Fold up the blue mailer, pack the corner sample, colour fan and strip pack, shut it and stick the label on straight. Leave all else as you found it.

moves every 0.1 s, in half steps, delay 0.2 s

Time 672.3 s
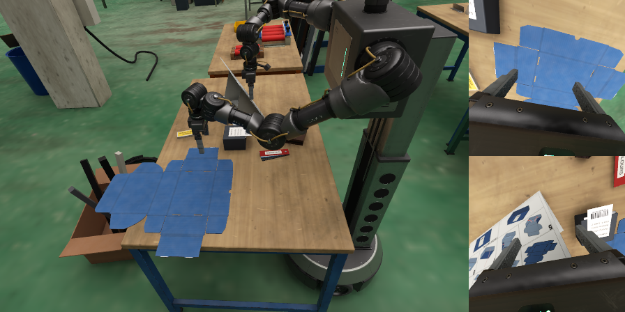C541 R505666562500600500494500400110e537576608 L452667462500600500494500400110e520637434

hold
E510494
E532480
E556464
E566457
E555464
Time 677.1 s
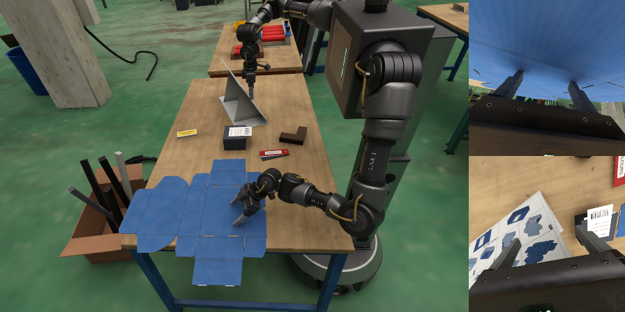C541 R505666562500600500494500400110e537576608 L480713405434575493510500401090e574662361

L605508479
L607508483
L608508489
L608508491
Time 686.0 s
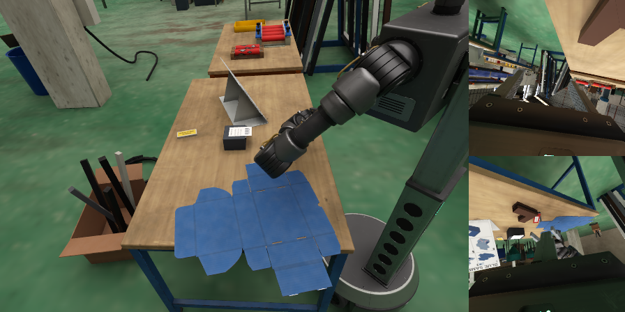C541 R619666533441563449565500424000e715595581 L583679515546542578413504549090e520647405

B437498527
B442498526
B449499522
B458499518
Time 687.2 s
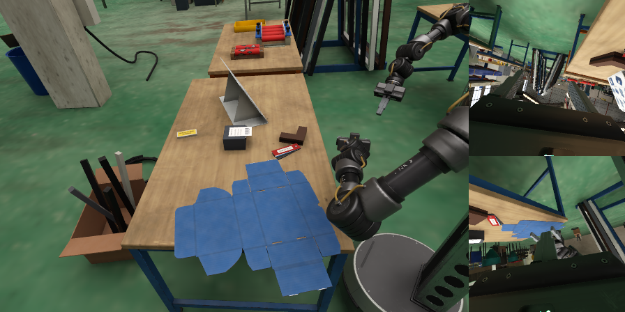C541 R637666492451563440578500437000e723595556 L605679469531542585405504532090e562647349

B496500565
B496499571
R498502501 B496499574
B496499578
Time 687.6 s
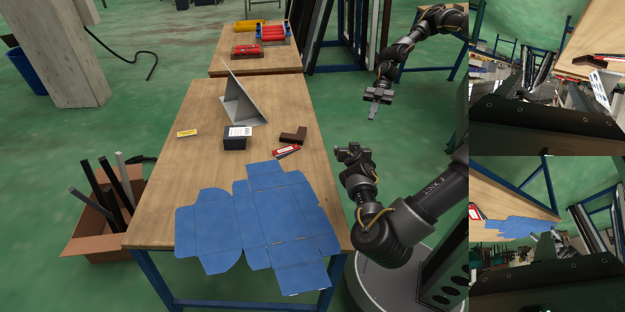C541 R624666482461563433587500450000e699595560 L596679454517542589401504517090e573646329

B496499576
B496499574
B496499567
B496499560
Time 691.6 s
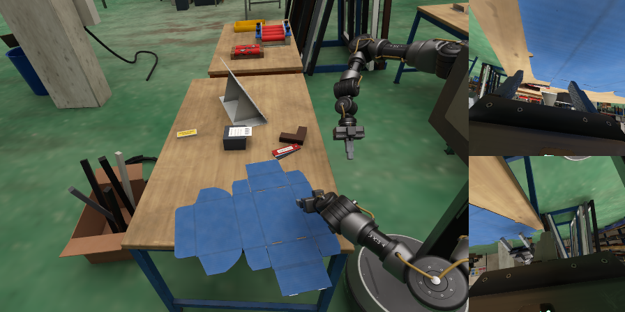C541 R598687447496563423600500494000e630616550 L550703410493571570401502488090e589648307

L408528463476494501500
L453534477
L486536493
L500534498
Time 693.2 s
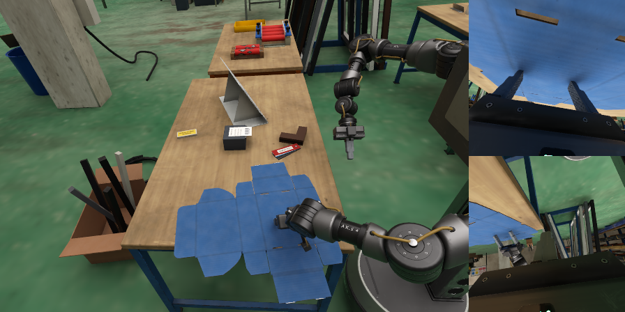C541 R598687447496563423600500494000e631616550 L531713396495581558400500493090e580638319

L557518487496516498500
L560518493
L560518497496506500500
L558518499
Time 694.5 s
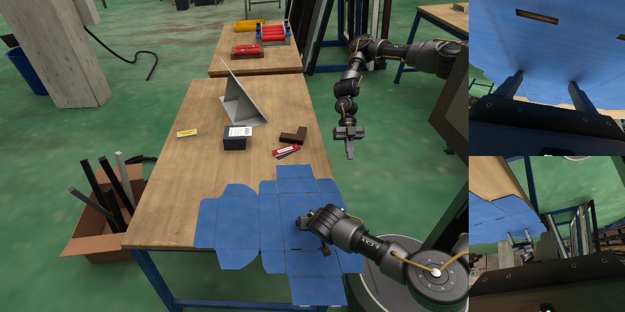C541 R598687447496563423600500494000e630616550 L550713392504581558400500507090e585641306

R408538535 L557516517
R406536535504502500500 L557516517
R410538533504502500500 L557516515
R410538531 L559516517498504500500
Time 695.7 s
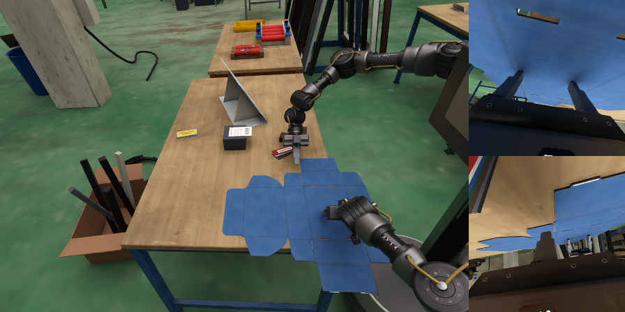C541 R547708466496568426600500494000e604623528 L577713401506582557401500511090e590647303

hold
hold
hold
L508514500501502514500
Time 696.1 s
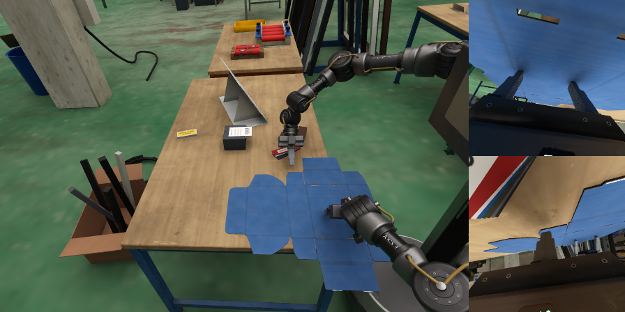C541 R544709467495568427600500493000e602623525 L579713401506582557401500511090e591648303

L508512500501502526500
L508510500500500534500
R500500496 L508510500500500534500
R498502466 L506512500499500524500
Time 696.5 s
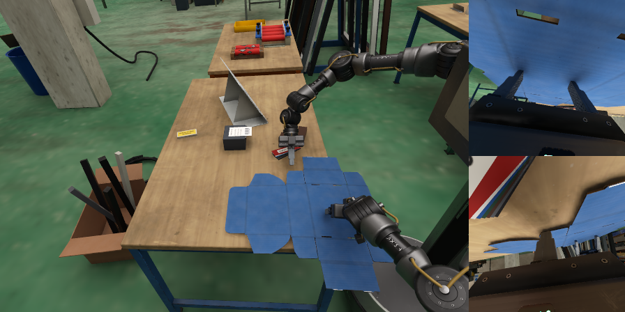C541 R544709467495568427600500493000e602623525 L579713401500581558401491511090e592649301

R496500438 L504514500498500508500
R496498438 L504518500497500488500
R496494462 L502520500497500474500e483488517
L496520500496500466500e477484523
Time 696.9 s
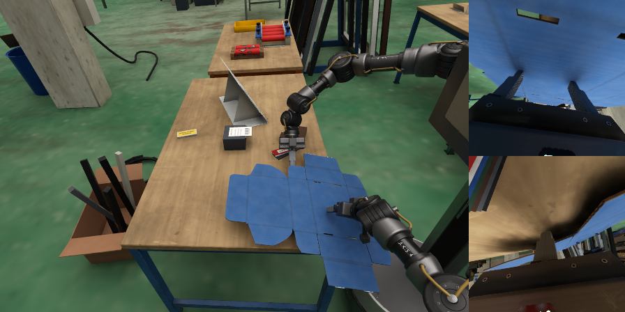C541 R544709463495568427600500493000e601624524 L580712401487580559404476511090e595651298

R497496490 L498520500496500468500e481490523
R498484470 L498518500497500480500
R499468442498500500500 L500516500
R494466422496500500500
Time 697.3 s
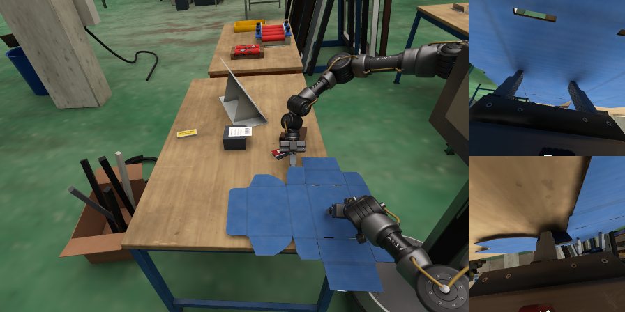C541 R544708456495569427600500493000e600624522 L580713401504582558401497512090e591648302

R485480419494500500500
R482498423492500500500e476512459
R484512427492500500500 L500514500498500500500
R495526440494500500500
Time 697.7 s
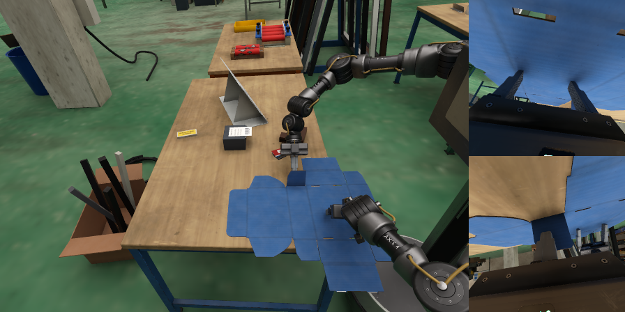C541 R543702443495567426600500493000e598624519 L580713401507582557401500512090e590647303

R503536452494500500500
R504536470
R501532482
R498520492
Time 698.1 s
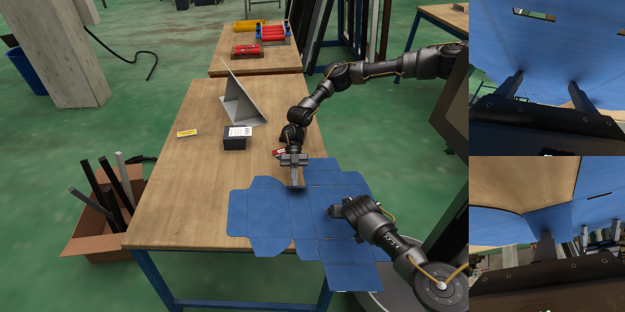C541 R542706430495563423600500493000e594629511 L580713401507582557401500512090e590647303

R498504502
R499468526502500500500
R503436552504500500500
R514436573506500500500
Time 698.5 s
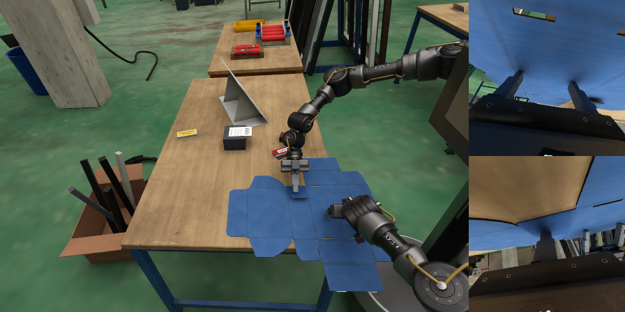C541 R542710428495563422600500493000e594632509 L580713401507582557401500512090e590647303

R531456582508500500500
R558480575508500498500
R586494559506498498500e556474575
R604506538504498498500
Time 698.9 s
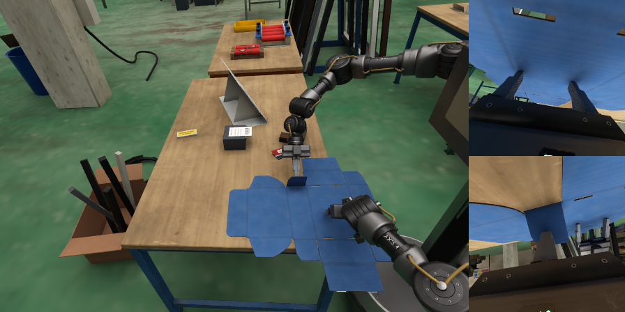C541 R545699440494566425600501493000e599623521 L580713401507582557401500512090e590647303

R609512522
R613516514
R611516514
R613516514e565504546
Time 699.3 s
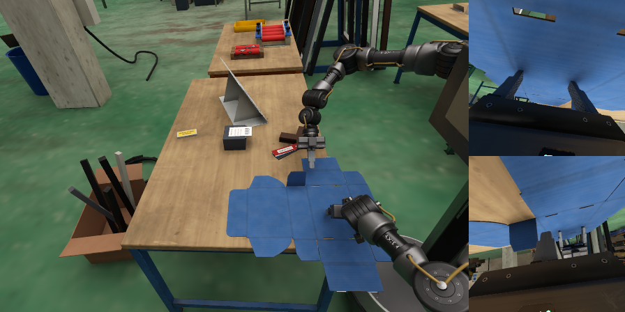C541 R564699449495568427600500493000e611620535 L580713401507582557401500512090e590647303

R611516514e565504542
R609516518498500500500e568504540
R608520524494500500500e574506540
R596524537490500501500
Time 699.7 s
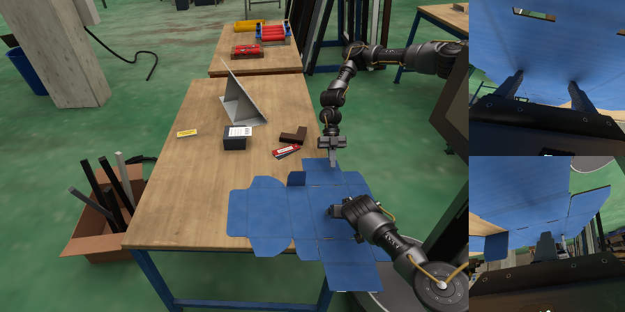C541 R587702452495568427600500493000e624621545 L580713401507582557401500512090e590647303

R581536543488500501500
R558566539
R533588520
R513570481498498498500
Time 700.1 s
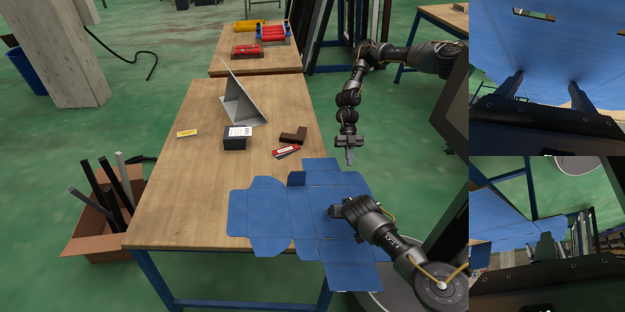C541 R605706457495565425600500493000e639623552 L580713401507582557401500512090e590647303

R499528446
R494476438500500500500
R493440446
R491428448e476476497
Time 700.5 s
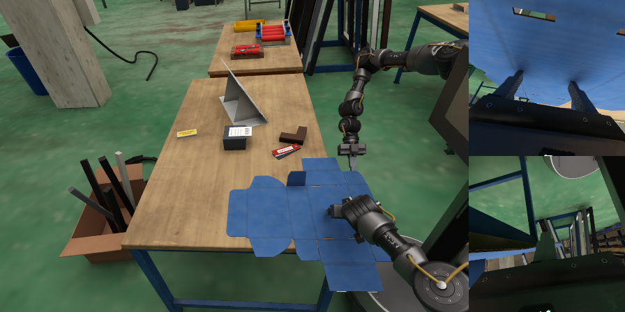C541 R611719456495563422600500494000e638631549 L580713401507582557401500512090e590647303

R487434441
R478452427
R473466421
R474486423
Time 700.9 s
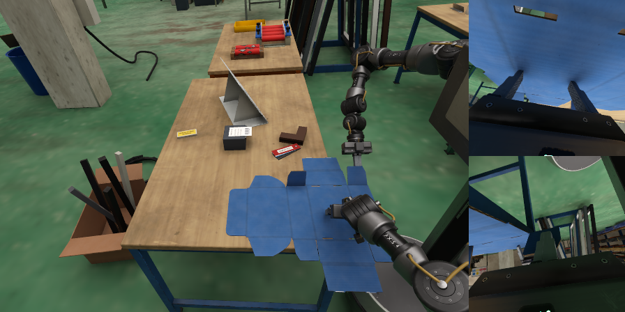C541 R610707446495563423600500493000e634628548 L580713401507582557401500512090e590647303

R474506431
R477524441
R481534453
R488536469
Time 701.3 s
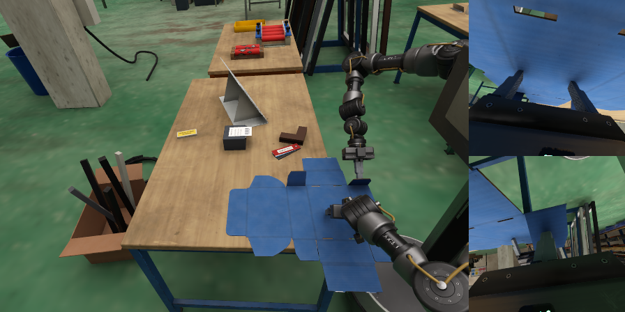C541 R606703432495563423600500494000e622632540 L580713401507582557401500512090e590647303

R493530482
R496520494
hold
hold
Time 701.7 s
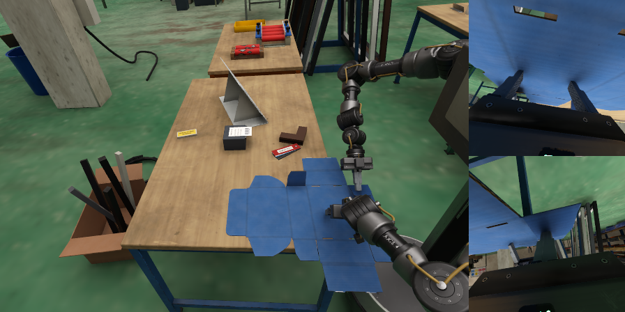C541 R603710424495563423600500494000e618639533 L580713401507582557401500512090e590647303

hold
hold
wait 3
R502466528500498500500e505464524 L500486466506492500460
R501432554500498500533 L502462430512486499460
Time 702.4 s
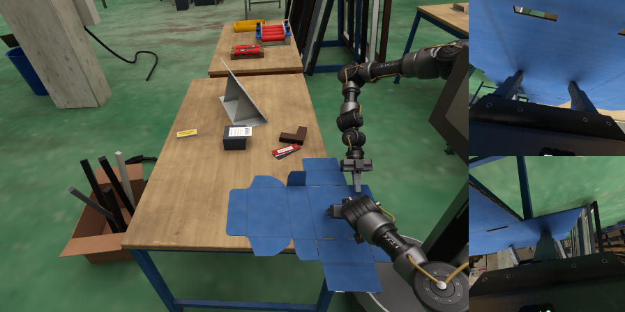C541 R603711424495563423600500493000e618639533 L580713401507582557401500512090e590647303

R488426571506498500500 L520454403518488499460
R472442566512498499540 L544468393518496499460
R440466542520498499540 L556484393518500499460
R410482511528500498540 L554488395518500499460
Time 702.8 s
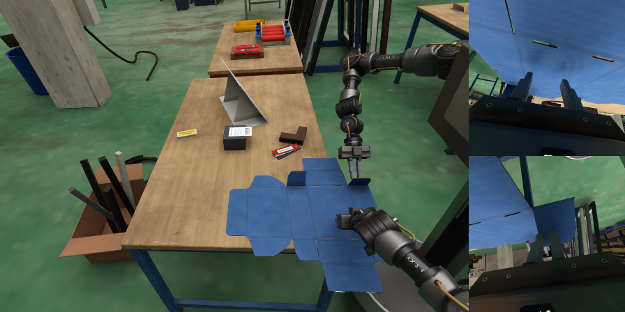C541 R602701432495564423600500494015e621629540 L581708390503578563400500505056e597645288

R406502467532500496540e391464418 L554492395518500499472
R418520433534500498532e377478387 L556494393518500499500
R451536409528500498500e391500374 L560504394516500499500
R474544399522500501500e413520373 L561514402514500499500
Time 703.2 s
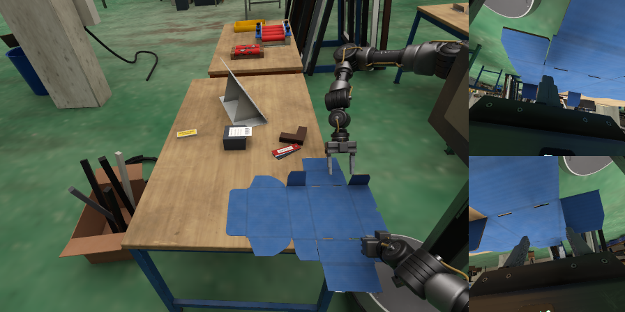C541 R586697434497577437600499495079e610620535 L593705366504569572400500505000e617640266

R489558410516500499500e437534385 L546534435
R494566428512500499500e458540404 L528552468
R494556460e481532443 L513564489
R497538486 L510562491
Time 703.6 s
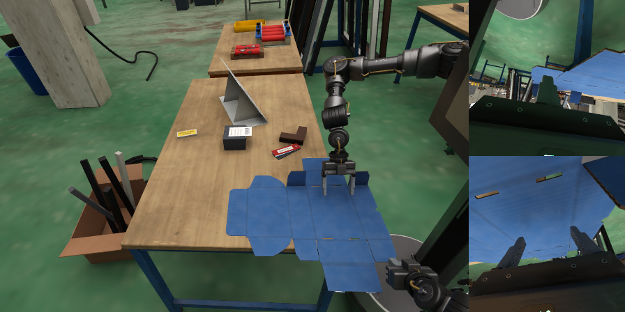C541 R580707415498586449600500495090e592622510 L604709350504563578400500505000e634633253

R500526500 L508540496
R502522502 L506516500
R502520502 L500502500
hold
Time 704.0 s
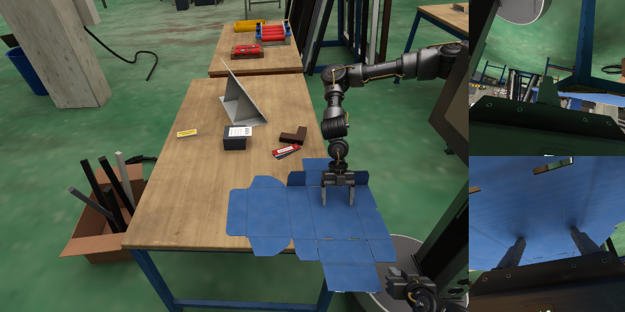C541 R579713412497586450600500495090e590627503 L605718349504563578400500505000e635637255

hold
hold
L498500500
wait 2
L496502500
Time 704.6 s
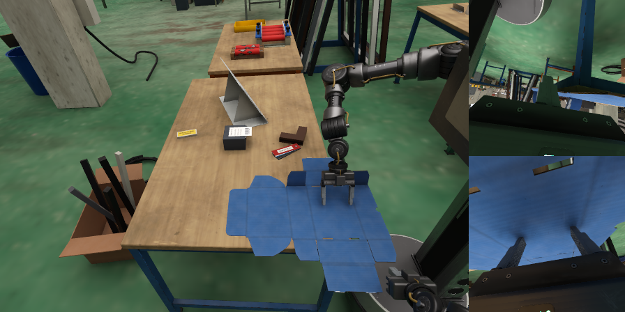C541 R579713412497586449600500495090e590628503 L605719349504563577400500505000e635638255

hold
L496500500
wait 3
L498502530
L499500558
L502474566e475514517
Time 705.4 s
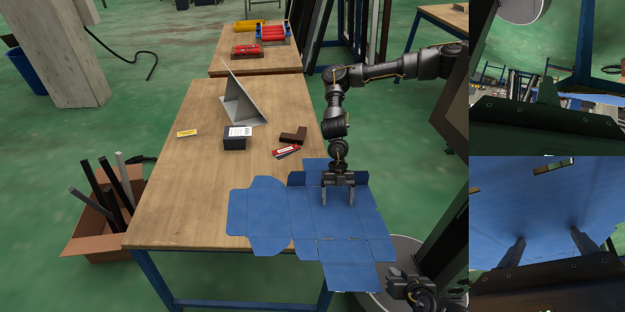C541 R579713412497586449600500495090e590628503 L605719349504563577400500505000e635638255

L501444550
L497428554
L493434560
L488450573
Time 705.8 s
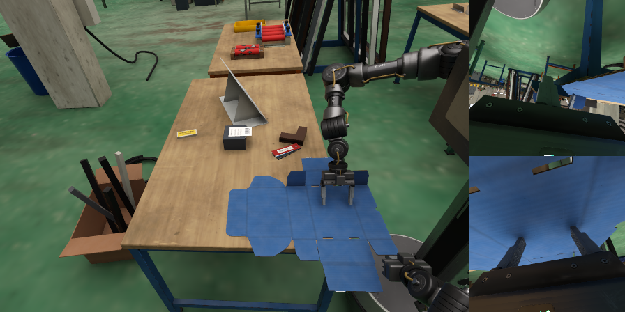C541 R579713412498586450600500495090e590627503 L606712360504563577400500505000e631640258

L484468579
L482490577
L480506573
L483524561
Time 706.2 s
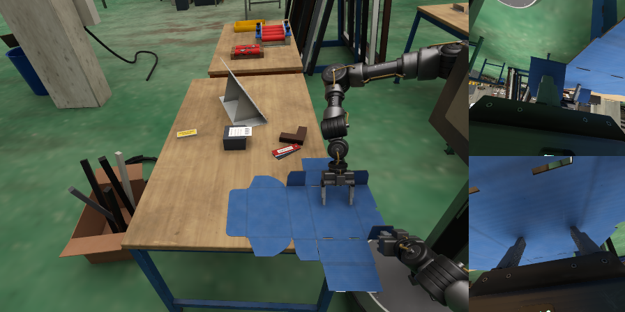C541 R579713412498586449600500495090e590627503 L604703374504563577400500505000e624642262

L485532551
L492536533
L495532518
L498522506
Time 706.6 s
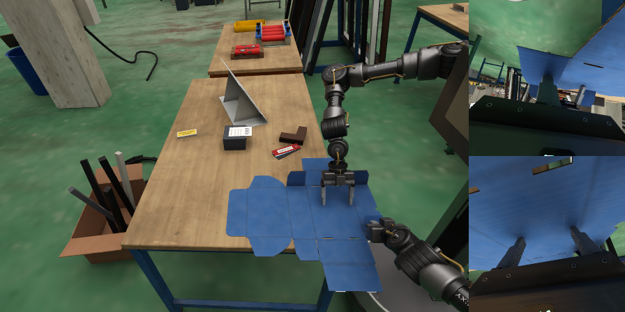C541 R579713412498586449600500495090e590627503 L601707386504563577400500505000e616650272

L500504496
L504466472e502468472
L509436447e513442445
L520438431506500500500e538436430
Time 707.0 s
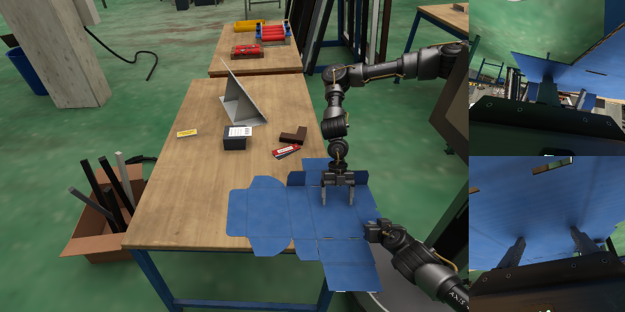C541 R579713412498586449600500495090e590627503 L601710386504563577400500505000e616653275

L532462430514502497500
L539492452524502497500
L541508476534500498500
L539518490540500498500
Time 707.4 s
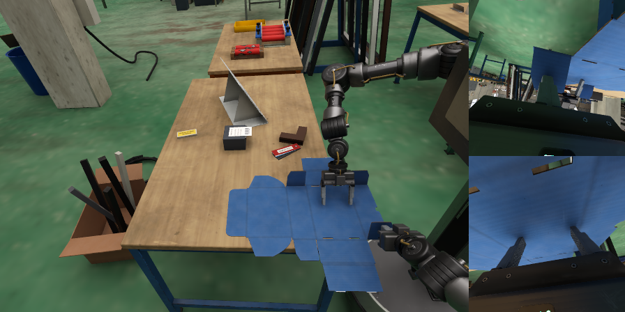C541 R579713412498586449600500495090e590627503 L606700374504559581400500505000e623642263

L539520490542500498500
L538518492542500498500
L536516498540500498500
L517510523526500499500
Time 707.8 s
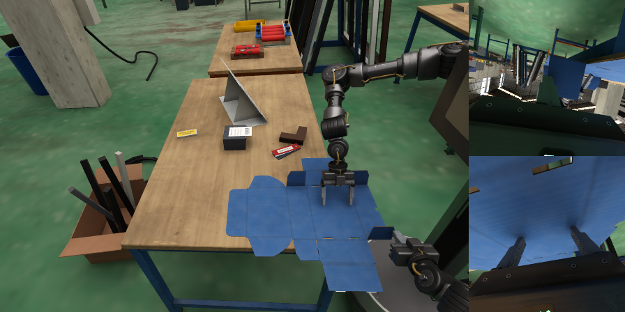C541 R579713412498586450600500495090e590627503 L614703371505535593400500506000e635644258

L497502548
L473480546
L457460524
L444448507
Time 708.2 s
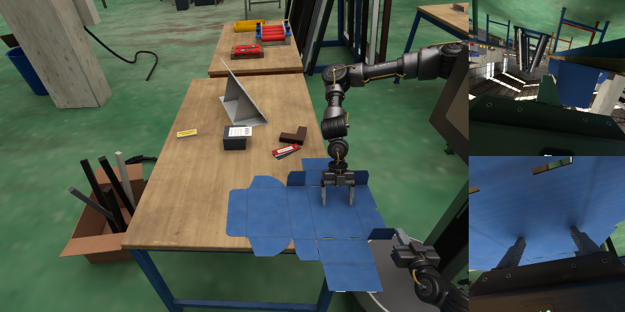C541 R579713412498586450600500495090e590627503 L617704377506520598400500506000e638651261

L432448504
L422456506
L416468507
L414482507
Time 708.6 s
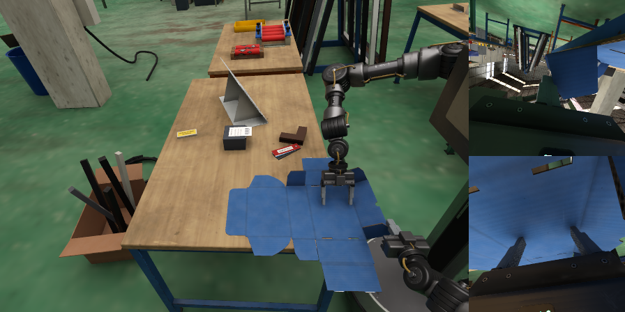C541 R579713412497586450600500495089e590627503 L608694378506521598400500506000e633649262

R504520500 L412494507e453498523
L412510507
L418514505
L442482495496498500500
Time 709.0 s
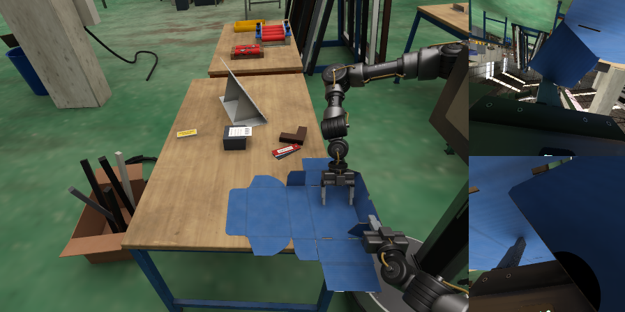C541 R579713412497586450600500495089e590628503 L592691380506521598400500506000e625648265

L465446480492498500500
L467458446480500501500
L453498415470500502500
L432530406464500502500
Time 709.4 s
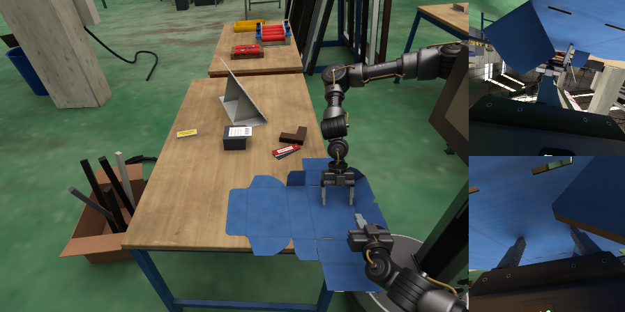C541 R579713412497586449600500495089e590628503 L582686378505524597400500505000e619646267

L419544417466500500500
L408552433468500500500
L403560443470500502500
L399562456474500501500
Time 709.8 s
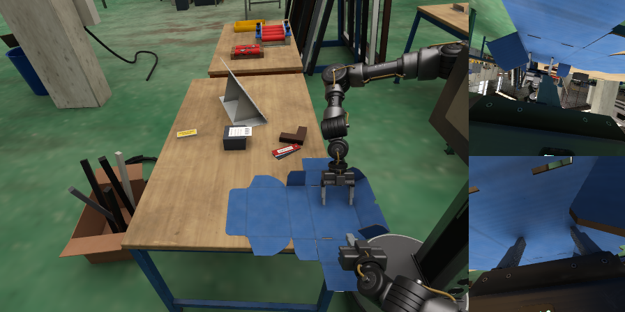C541 R579713412497586450600500495089e590628503 L569691361505545589400500505000e616636264

L396564464478500501500e422488567
L392564476482500501500
L397560486486500501500
L432540496
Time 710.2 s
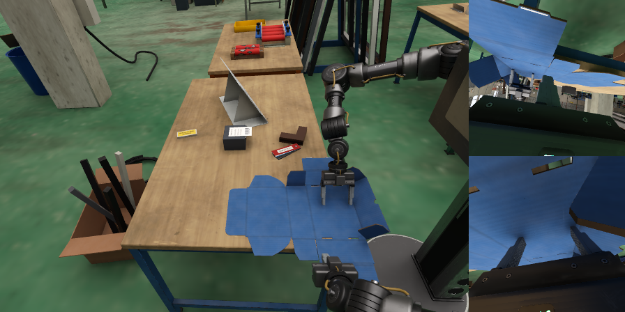C541 R579713412497586450600500495089e590628503 L549703352504559581400500505000e603633274

L468520500
hold
hold
hold
